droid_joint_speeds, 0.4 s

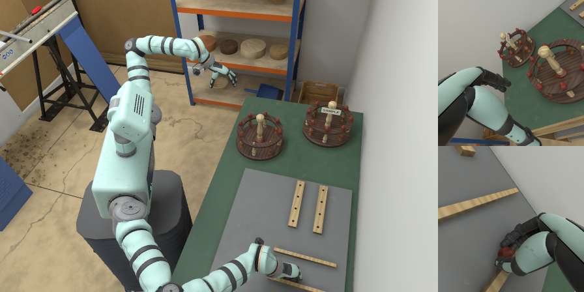R joints 85 85 -89 104 75 -54 77, 567 -360 903, 0 0 -100, 99 -13 0, 14, tips 14 25 105, 20 51 106, 5 53 105. L joints 62 127 -30 123 131 -74 52, 401 369 1147, 0 0 -100, -100 0 0, 81, tips 13 10 103, 18 -89 104, 3 -90 105. Torso joints 208. Base. Camera 412 -739 2014, -3 66 -75, 100 -4 -8

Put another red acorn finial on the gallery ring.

[0.03, 0.02, 0.01, 0.01, 0.05, -0.03, -0.02, 1.00, 0.000, 0.005, -0.001, 0.000, -0.010, -0.003, 0.000, -0.002, -0.003, 0.00, 0.00, 0.00, 0.00, 0.00, 0.00, 0.00, 0.00, 0.000, 0.000, 0.000, 0.000, 0.000, 0.000, 0.000, 0.000, 0.000, 0.000, 0.000, 0.000, 0.000]
